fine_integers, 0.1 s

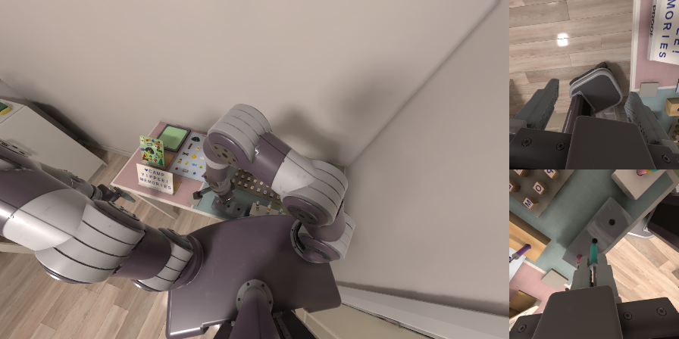R 284 71 145, 1 1 -100, -90 -43 -1, 11. L 263 445 235, 0 1 -100, 74 -68 0, 94. Base. Camera 7 -7 859, 49 -8 -87, -15 -99 0
28364,7117,14498,-26474,16709,-86,1110,26258,44527,23453,-28725,-12619,-96,9400,0,0,0

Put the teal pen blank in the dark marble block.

28178,7192,13680,-26473,16709,-89,12,26274,44533,23445,-28725,-12620,-92,9400,10,-14,3
